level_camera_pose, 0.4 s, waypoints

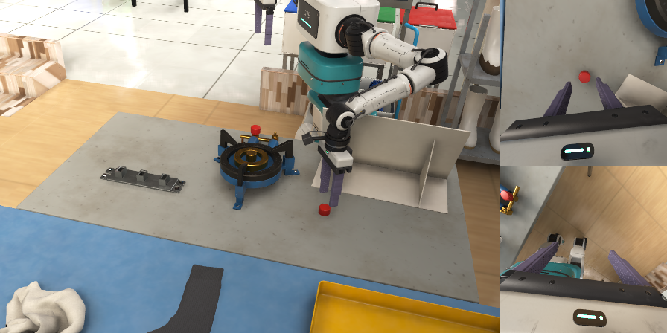R 69 631 1874, 0 100 0, -25 0 97, 128. L 257 855 1146, 0 100 -1, -27 1 96, 60. Base. Camera 1722, 2 55 83, 100 -3 0
R517658718500600500475500597128 L564714536500600499473501596060 B500500500

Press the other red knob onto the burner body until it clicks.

L564717537
